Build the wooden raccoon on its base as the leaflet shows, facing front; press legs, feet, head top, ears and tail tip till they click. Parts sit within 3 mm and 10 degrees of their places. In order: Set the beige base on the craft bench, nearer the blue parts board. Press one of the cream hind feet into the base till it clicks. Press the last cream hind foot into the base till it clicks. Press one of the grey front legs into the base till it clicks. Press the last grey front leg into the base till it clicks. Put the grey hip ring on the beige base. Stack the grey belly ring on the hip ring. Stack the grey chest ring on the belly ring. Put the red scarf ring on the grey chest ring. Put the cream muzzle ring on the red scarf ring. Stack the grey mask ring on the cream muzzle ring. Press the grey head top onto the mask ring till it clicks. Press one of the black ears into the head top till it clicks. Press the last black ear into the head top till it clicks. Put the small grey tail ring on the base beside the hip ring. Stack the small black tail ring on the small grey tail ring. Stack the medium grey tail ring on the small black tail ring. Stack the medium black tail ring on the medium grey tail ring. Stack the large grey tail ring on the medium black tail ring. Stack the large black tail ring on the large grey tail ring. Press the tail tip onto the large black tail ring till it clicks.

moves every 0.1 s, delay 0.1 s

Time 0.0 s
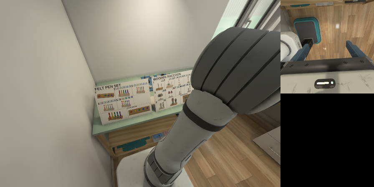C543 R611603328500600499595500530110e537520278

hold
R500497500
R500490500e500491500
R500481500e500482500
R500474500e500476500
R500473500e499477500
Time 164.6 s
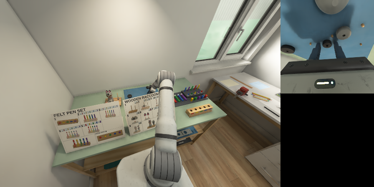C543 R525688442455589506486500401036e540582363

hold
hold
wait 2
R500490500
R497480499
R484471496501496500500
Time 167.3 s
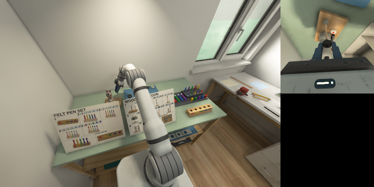C543 R444659423461589477549499413026e496574355

hold
R500500500
R500502500
R501504501
R501506500
R501506500
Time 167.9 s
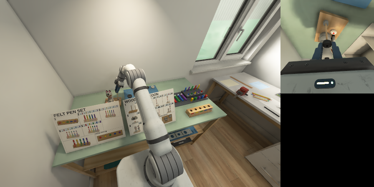C543 R444660424461589477549499413026e496575355

R500506500
R500505500
R500504500
hold
hold
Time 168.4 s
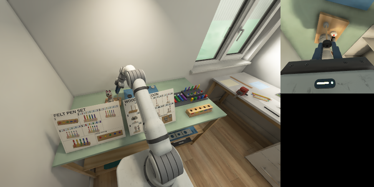C543 R444662424461589477549499413026e496576356

hold
R500507500
R500515500
R500527500
R501533500
R501534500
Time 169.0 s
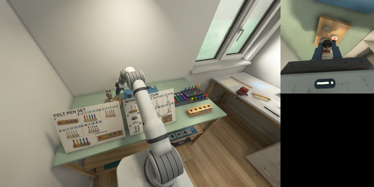C543 R444672424461589477549499413026e495581358

R501530500501500500500
R501522500
R500514500500500500510
R500506500500500500509
R500502500
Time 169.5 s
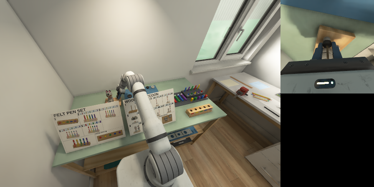C543 R444682424461589477549499413026e495585360

hold
hold
hold
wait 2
R500489500
R500476500
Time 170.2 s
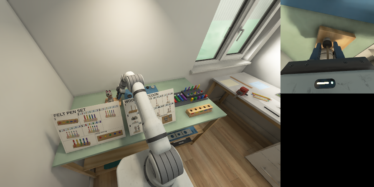C543 R444682424461589477549499413035e495586360

R501459500
R504452499
R516453501501497498500
R532465502502493496503
R549486504504489494500
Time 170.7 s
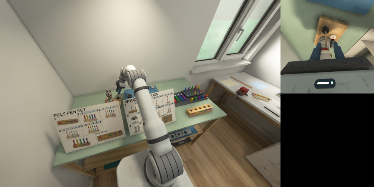C543 R451660424464591478552500415035e499573355

R560504505505487493500
R566514506506486492500
R568516506507486491500
R569516506508486491500
R569516505508485492504
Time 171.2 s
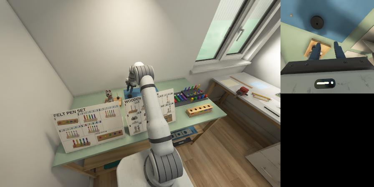C543 R479665426479596480569500428038e507570356

R569516506508485493500
R569516506508485493500
R569516506509486493500
R568515506509486493500
R564517505509487494500
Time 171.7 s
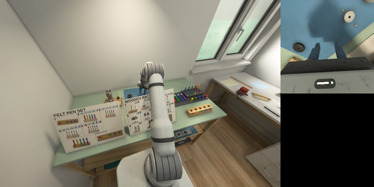C543 R513673429494599491585500447042e520566355

R557519505508488495503
R539523503506492497500
R520523502503496498500
R506516501
hold
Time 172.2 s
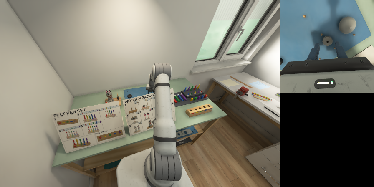C543 R534683430501600500592499461045e530568357

hold
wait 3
R500500499
hold
hold
hold
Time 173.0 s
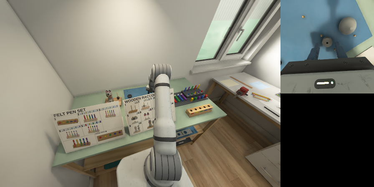C543 R534683430501600500592499460045e530568357

R500505500
R501511500
R501515500
R501514501
R500509500
hold
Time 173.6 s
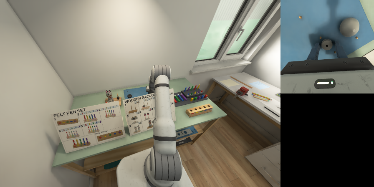C543 R534688431501600500592499460045e530571359

hold
R500499500500499500479
hold
R500500500500500500500
hold
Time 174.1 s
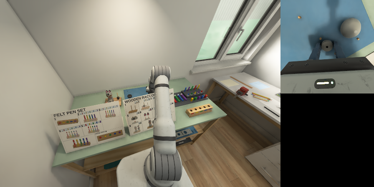C543 R534689431501600500592499461034e530572359

hold
hold
R500489500
R496478500
R481470498500502500500
R463470496500503500500
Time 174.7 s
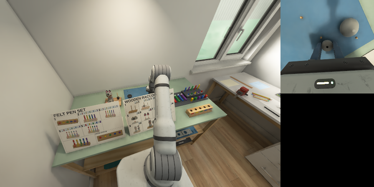C543 R533685431501600500592499461033e530569358

R446473495500504500500
R438477495500505500500
R435480494500506500500
R435480495500505501500
R435480494500505501500
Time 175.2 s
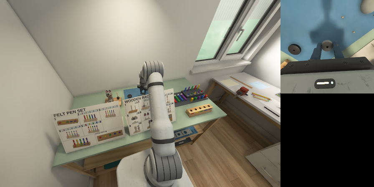C543 R508673429501600500589499454033e517562352

R435480494500505501500
R434480494500506500500
R434480495500506500500
R434480495500505500500
R435480494500505501500
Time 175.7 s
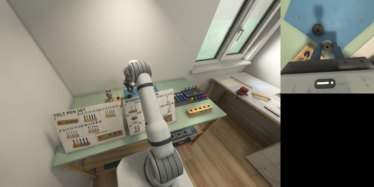C543 R476663426501600500584499445033e501561348

R437482494500505501500
R442487494500505501500
R460501497
R479514498500502500500
R494514500
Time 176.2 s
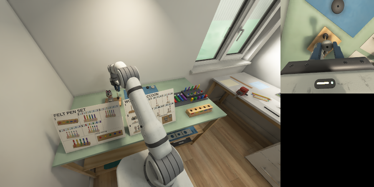C543 R446657424501600501579499439033e486568347

hold
hold
hold
hold
hold
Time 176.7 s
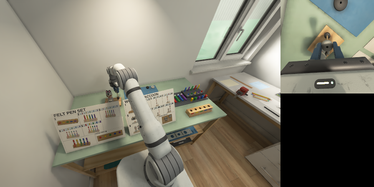C543 R445660424501600501579500438033e486569347

hold
R500502500
R500505500
R500506500
R501506500
R501506500
R500506500
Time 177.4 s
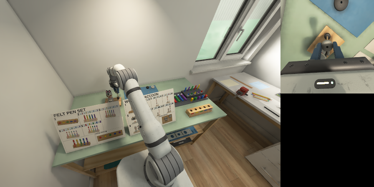C543 R445662424501600501579500438033e485570347

hold
R500501500
hold
hold
R500509500
R500520500
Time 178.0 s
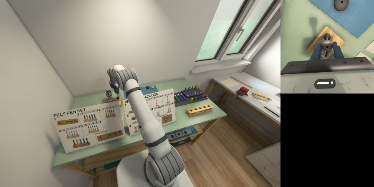C543 R445663424501600501579500438033e485571348

R501532500
R500535500
R501529500
R500519500500500500510
R501508500500500500508
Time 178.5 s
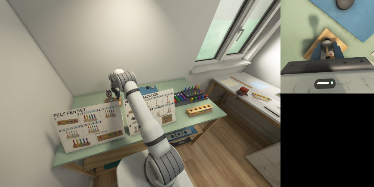C543 R445677424501600500579499438033e484577350

hold
R500500500
hold
hold
R501489500
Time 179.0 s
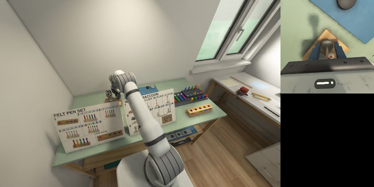C543 R445679424501600500579499438041e484578351

R506479503501498500500
R521476513503493498500
R539484524506488496503
R553494534508484495500
R559500537509481495500
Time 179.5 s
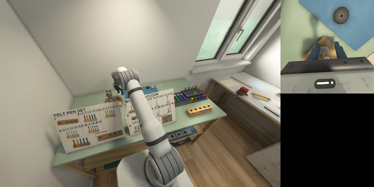C543 R456671431504600506585500448044e488574351

R561504538510480495500
R560505538511481496503
R560504538511481497500
R560503538511481497500
R560503538511481498500
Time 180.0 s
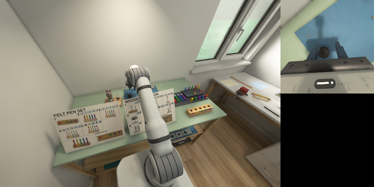C543 R485673449505597524598500479047e502572356

R559504538511481498503
R559504537512481499500
R558504537511482500500
R556505535511483501500
R550509532510484501500
